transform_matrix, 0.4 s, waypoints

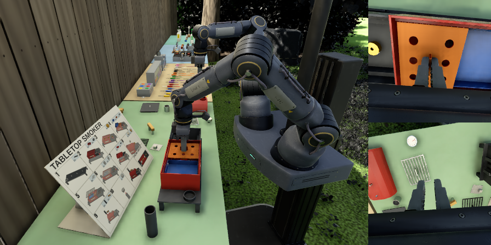R 271 -391 296, 0 0 -100, 34 94 0, 15. L 443 -30 129, -1 0 -100, 31 95 -1, 4. Base. Camera 618 729 675, -20 -85 -48, -97 23 -1
right matrix: -0.941 0.340 0.000 0.271 0.340 0.941 0.002 -0.391 0.000 0.002 -1.000 0.296; gripper: 0.015
left matrix: -0.951 0.308 -0.008 0.443 0.308 0.951 -0.003 -0.030 0.007 -0.005 -1.000 0.129; gripper: 0.004
base: 0.000 0.000 0.000

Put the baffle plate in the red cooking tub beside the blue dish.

right matrix: -0.941 0.340 0.000 0.272 0.340 0.941 0.001 -0.390 0.000 0.001 -1.000 0.296
left matrix: -0.951 0.308 0.003 0.443 0.308 0.951 -0.002 -0.029 -0.003 -0.001 -1.000 0.097; gripper: 0.000
